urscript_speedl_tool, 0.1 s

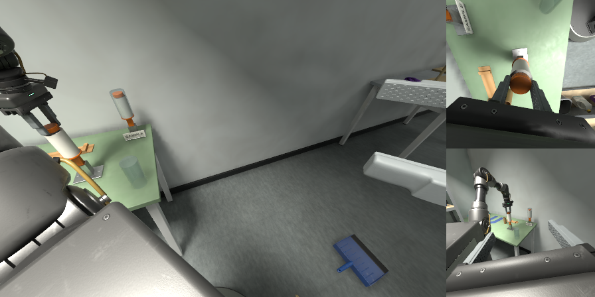R 157 83 130, -82 7 57, 56 -17 81, 110. L -555 295 436, 0 100 0, 4 0 -100, 41. Camera 536, 0 66 75, 100 0 0

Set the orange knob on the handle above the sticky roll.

speedl(in_tool([0.000, 0.000, 0.000, 0.00, 0.00, 0.00]), a=5) # right
rq_move(0) # right
speedl(in_tool([-0.004, -0.004, -0.005, 0.00, 0.00, 0.03]), a=5) # left
rq_move(135) # left
